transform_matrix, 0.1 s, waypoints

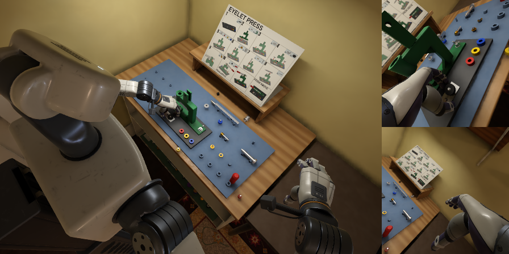R 419 -361 400, 32 12 -94, 88 32 35, 96, tips 15 -12 123, 21 106 124, 4 106 125, -13 107 122, -28 104 102. L 442 232 40, -1 0 -100, -86 51 0, 46, tips 17 -15 125, 24 -80 124, 6 -72 125, -10 -41 63, -21 -39 56. Base. Camera 71 -276 961, 38 35 -86, 74 -67 5
right matrix: -0.345 0.881 0.323 0.419 0.939 0.323 0.122 -0.361 0.003 0.345 -0.939 0.400; gripper: 0.096; thumb: 0.015 -0.012 0.123; index: 0.021 0.106 0.124; middle: 0.004 0.106 0.125; ring: -0.013 0.107 0.122; little: -0.028 0.104 0.102
left matrix: -0.505 -0.863 -0.005 0.442 -0.863 0.505 -0.002 0.232 0.004 0.004 -1.000 0.040; gripper: 0.046; thumb: 0.017 -0.015 0.125; index: 0.024 -0.080 0.124; middle: 0.006 -0.072 0.125; ring: -0.010 -0.041 0.063; little: -0.021 -0.039 0.056
base: 0.000 0.000 0.000

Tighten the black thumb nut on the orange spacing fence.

right matrix: -0.341 0.878 0.336 0.419 0.940 0.321 0.116 -0.361 -0.006 0.355 -0.935 0.400
left matrix: -0.459 -0.888 -0.006 0.442 -0.888 0.459 -0.001 0.231 0.004 0.005 -1.000 0.041; gripper: 0.039; thumb: 0.015 -0.021 0.125; index: 0.024 -0.079 0.126; ring: -0.010 -0.041 0.065; little: -0.021 -0.039 0.059
